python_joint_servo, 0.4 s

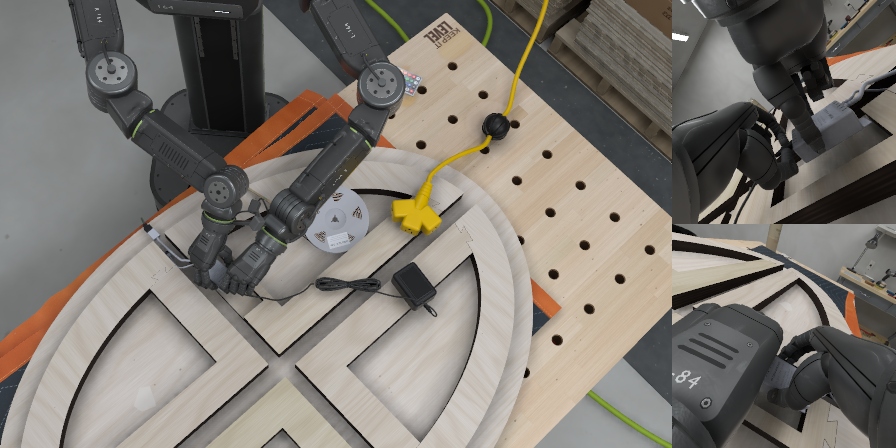R joints 86 -11 -99 47 -129 73 -66, 666 101 77, 22 25 -94, 77 -64 1, 34, tips 9 16 104, 20 62 105, 6 62 105, -9 36 47, -18 35 42. L joints 78 40 -94 78 69 -12 13, 692 129 73, 41 -25 -88, -69 54 -48, 0, tips 16 -30 90, 17 -46 92, 6 -38 53, -9 -36 47, -18 -35 43. Torso joints 766. Camera 1196 257 1643, -39 4 -92, -5 100 6
right.servo_j([1.507, -0.199, -1.731, 0.814, -2.247, 1.275, -1.147])
right.gripper.move(0.034)
right.move_thumb(0.009, 0.016, 0.104)
right.move_index(0.020, 0.062, 0.105)
right.move_middle(0.006, 0.062, 0.105)
right.move_ring(-0.009, 0.036, 0.047)
right.move_little(-0.018, 0.035, 0.042)
left.servo_j([1.368, 0.704, -1.640, 1.357, 1.196, -0.203, 0.226])
left.gripper.move(0.000)
left.move_thumb(0.016, -0.030, 0.090)
left.move_index(0.017, -0.046, 0.092)
left.move_middle(0.006, -0.038, 0.053)
left.move_ring(-0.009, -0.036, 0.047)
left.move_little(-0.018, -0.035, 0.043)
torso.move(0.766)

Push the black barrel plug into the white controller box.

right.servo_j([1.507, -0.206, -1.730, 0.805, -2.247, 1.270, -1.150])
right.gripper.move(0.019)
right.move_thumb(0.018, 0.049, 0.093)
right.move_index(0.018, 0.045, 0.101)
right.move_middle(0.005, 0.045, 0.099)
left.servo_j([1.319, 0.700, -1.570, 1.390, 1.071, -0.245, 0.309])
left.move_thumb(0.019, -0.040, 0.085)
left.move_index(0.017, -0.036, 0.085)
left.move_ring(-0.009, -0.035, 0.047)
left.move_little(-0.018, -0.034, 0.043)
